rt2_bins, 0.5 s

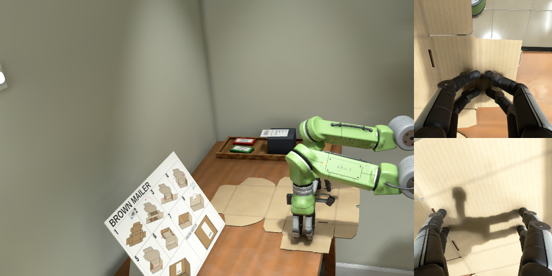R 571 -18 790, 1 0 -100, 28 96 0, 126, tips 20 -74 147, 18 73 147, -18 74 147, -18 -76 146. L 575 212 792, 1 0 -100, 1 100 0, 7, tips 19 11 146, 18 -12 146, -18 -13 146, -18 13 146. Base. Camera 373 1416 1638, 34 -86 -38, -94 -32 -12

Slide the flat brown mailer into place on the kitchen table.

0 120 111 127 128 128 128 24 127 128 128 128 129 128 128 128 128 128 129 128 121 111 128 128 128 129 217 128 130 128 128 127 128 128 128 128 128 128 129 128 128 128
